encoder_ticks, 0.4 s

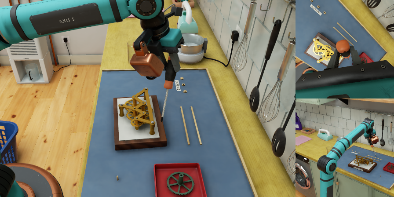R joints 2 4 74 8 82 122, 750 2 266, 33 12 -93, 79 -57 21, 32. Camera 654 -714 694, 3 79 -61, 100 -4 1
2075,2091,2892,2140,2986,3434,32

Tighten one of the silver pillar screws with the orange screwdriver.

2214,1968,3060,2439,2771,3499,0
